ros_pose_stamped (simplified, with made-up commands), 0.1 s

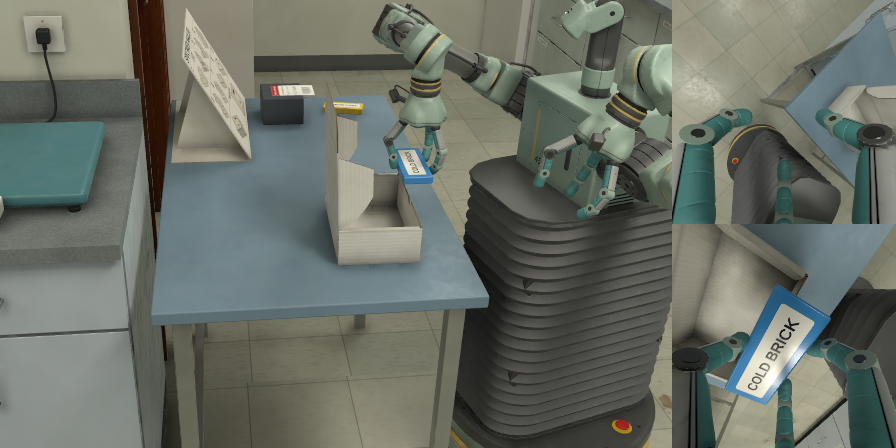R 429 -11 150, -1 0 -100, -96 27 0, 66, tips 0 -51 146, 29 19 146, -31 19 145. L 359 363 246, 41 -16 -90, 81 -38 44, 81, tips 0 49 147, 42 -24 147, -42 -24 147. Base. Camera 1199 1357 867, -35 -80 -49, -92 38 3
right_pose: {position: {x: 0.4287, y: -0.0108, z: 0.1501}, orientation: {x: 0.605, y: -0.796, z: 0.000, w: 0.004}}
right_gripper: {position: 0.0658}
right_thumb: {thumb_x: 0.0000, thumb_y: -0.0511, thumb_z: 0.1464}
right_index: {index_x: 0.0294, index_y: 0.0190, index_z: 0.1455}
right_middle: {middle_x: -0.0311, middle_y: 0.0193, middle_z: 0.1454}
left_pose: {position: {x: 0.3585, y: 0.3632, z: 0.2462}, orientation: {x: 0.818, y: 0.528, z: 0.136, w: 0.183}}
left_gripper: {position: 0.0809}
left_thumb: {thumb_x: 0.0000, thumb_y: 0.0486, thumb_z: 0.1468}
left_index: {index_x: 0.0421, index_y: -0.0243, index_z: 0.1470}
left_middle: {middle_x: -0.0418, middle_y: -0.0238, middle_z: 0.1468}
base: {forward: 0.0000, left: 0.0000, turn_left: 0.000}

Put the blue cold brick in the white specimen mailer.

right_pose: {position: {x: 0.4541, y: 0.0088, z: 0.1315}, orientation: {x: 0.605, y: -0.797, z: 0.001, w: 0.000}}
right_gripper: {position: 0.0504}
right_thumb: {thumb_x: 0.0000, thumb_y: -0.0308, thumb_z: 0.1435}
right_index: {index_x: 0.0273, index_y: 0.0052, index_z: 0.1432}
right_middle: {middle_x: -0.0296, middle_y: 0.0071, middle_z: 0.1434}
left_pose: {position: {x: 0.3585, y: 0.3633, z: 0.2462}, orientation: {x: 0.818, y: 0.528, z: 0.135, w: 0.183}}
left_gripper: {position: 0.0808}
left_thumb: {thumb_x: 0.0000, thumb_y: 0.0492, thumb_z: 0.1468}
left_index: {index_x: 0.0418, index_y: -0.0238, index_z: 0.1465}
left_middle: {middle_x: -0.0415, middle_y: -0.0244, middle_z: 0.1463}
base: {forward: -0.0001, left: 0.0000, turn_left: 0.000}
